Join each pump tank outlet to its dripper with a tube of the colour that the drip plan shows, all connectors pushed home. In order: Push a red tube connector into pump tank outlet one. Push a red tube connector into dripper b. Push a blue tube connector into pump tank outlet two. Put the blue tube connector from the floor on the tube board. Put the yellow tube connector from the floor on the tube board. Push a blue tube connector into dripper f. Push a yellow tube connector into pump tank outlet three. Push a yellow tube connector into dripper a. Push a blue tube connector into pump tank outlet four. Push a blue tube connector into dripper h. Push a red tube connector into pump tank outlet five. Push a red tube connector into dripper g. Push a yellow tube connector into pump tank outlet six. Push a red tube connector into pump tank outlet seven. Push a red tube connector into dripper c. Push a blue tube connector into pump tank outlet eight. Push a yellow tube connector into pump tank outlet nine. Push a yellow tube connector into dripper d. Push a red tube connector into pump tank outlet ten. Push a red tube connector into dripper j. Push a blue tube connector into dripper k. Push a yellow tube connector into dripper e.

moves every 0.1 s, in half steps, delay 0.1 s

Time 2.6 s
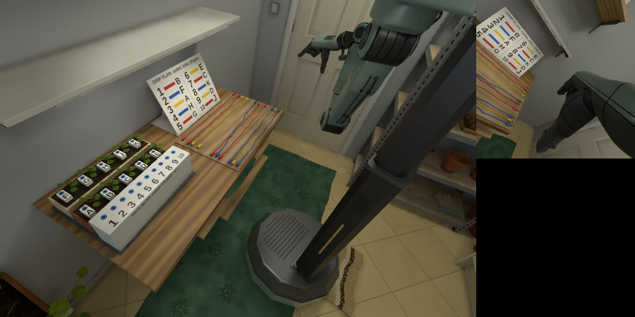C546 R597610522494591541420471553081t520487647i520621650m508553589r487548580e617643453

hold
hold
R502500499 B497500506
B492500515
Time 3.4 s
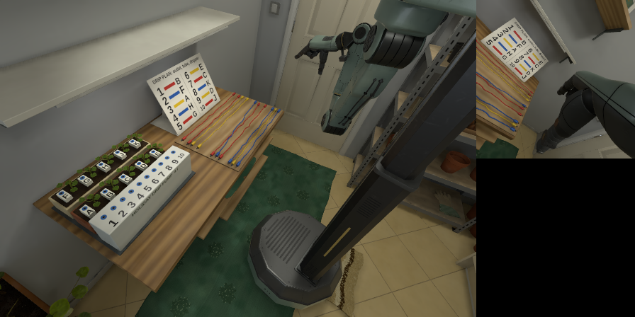C546 R590610515490591539415472545081t520487647i520621650m508553589r487548580e617643447

B471499556
B469498560
B468498562
B469498560
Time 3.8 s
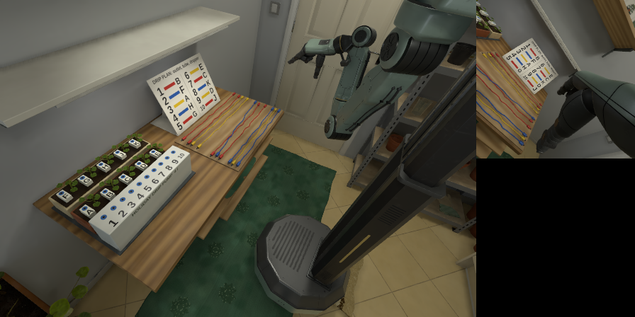C546 R580610499483591537409472529081t520487647i520621650m508553589r487548580e619643437

R500500500 B470498557
B472498554
B475499548
B479499539
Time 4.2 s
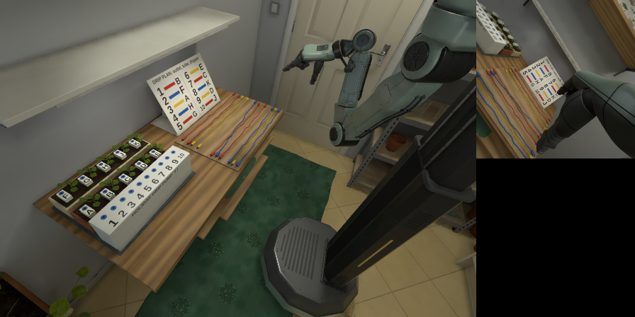C546 R574610482477591533405471513081t520487647i520621650m508553589r487548580e623643428

B483499532
B489499523
B494500511
R500500504 B501500505
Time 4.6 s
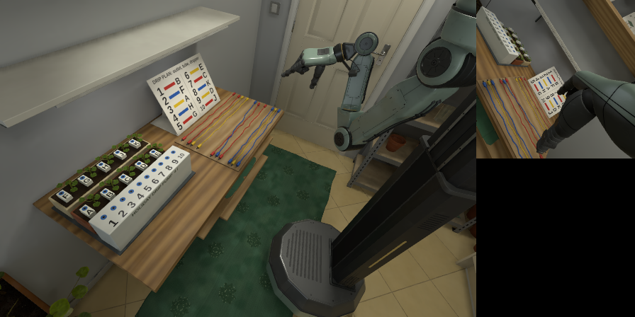C546 R572610474474591531404471504081t520487647i520621650m508553589r487548580e625643425

B512500508
R498502502 B524500516
B534500524
R488504499 B543501530
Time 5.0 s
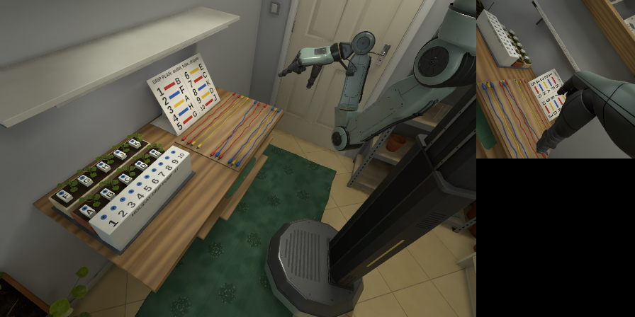C546 R563610473473591530404471502081t520487647i520621650m508553589r487548580e615643426

B550501535
R498500498500500500500 B554502536
B554502537
B552502535
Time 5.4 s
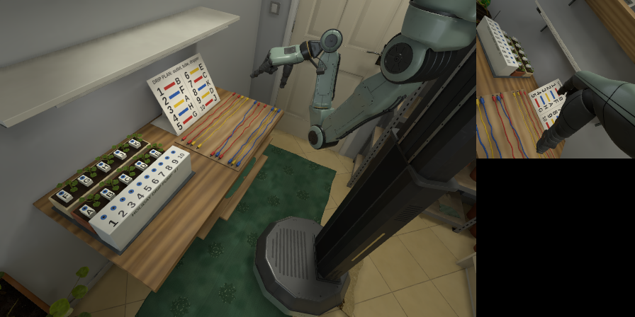C546 R531610467470591527405471491081t520487647i520621650m508553589r487548580e587643425

B549501531
B542501526
B532501521
B520501514
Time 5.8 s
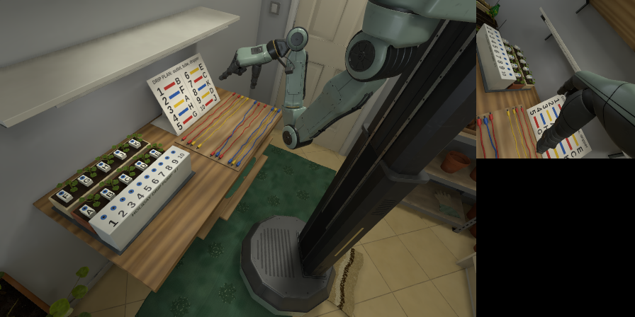C546 R503610460468591525406472483081t520487647i520621650m508553589r487548580e565643424

B509500505
B502500495
B500500483
R501500502 B502500471
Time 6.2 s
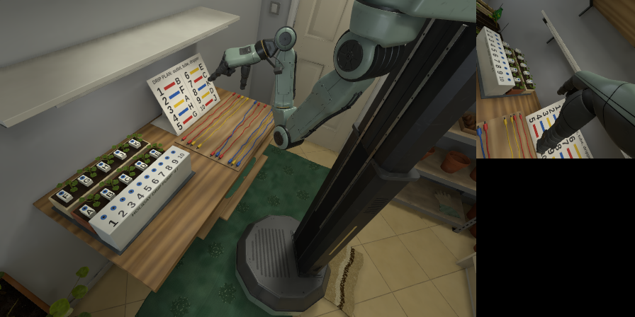C546 R500610459467591524406471482081t520487647i520621650m508553589r487548580e563643424

B504500462
R498500501 B504500454
B504500447
R504498501 B505500443
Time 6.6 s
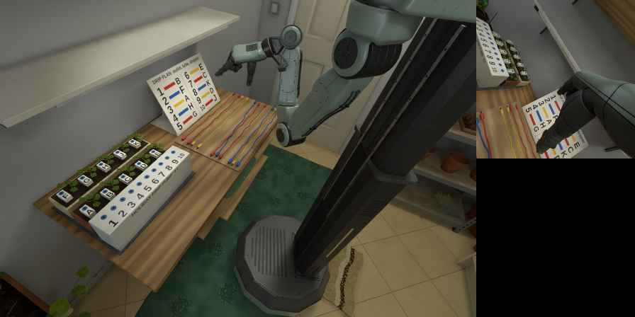C546 R507610471471591528404471494081t520487647i520621650m508553589r487548580e567643429

B506500440
B506500440
R498502500 B505500441
B505500446
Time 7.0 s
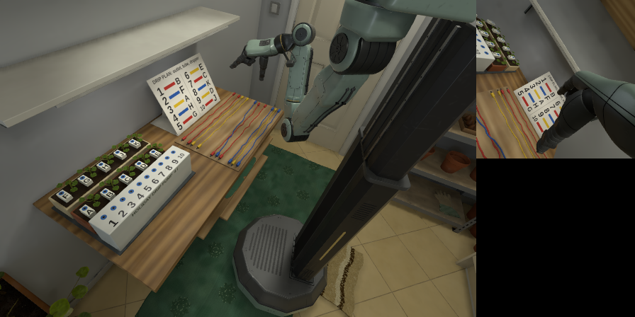C546 R522610488476591533405471512081t520487647i520621650m508553589r487548580e573643435

B504500452
B503500460
B502500470
B502500481
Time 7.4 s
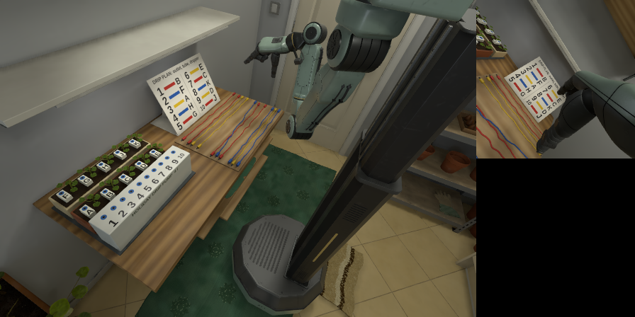C546 R536610498481591536408471525081t520487647i520621650m508553589r487548580e577643438

R498500498 B501500492
hold
hold
hold
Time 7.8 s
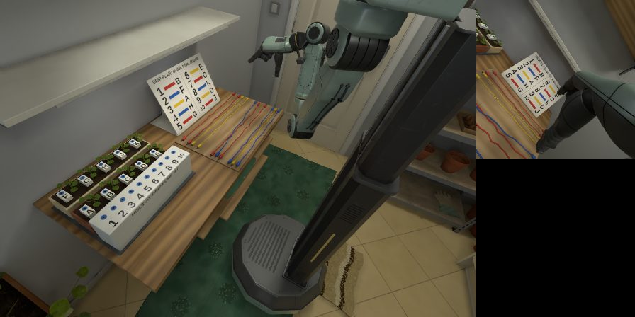C546 R538610499482591536408471527081t520487647i520621650m508553589r487548580e578643438

hold
hold
R500506500e500506500
R500518500e500518500
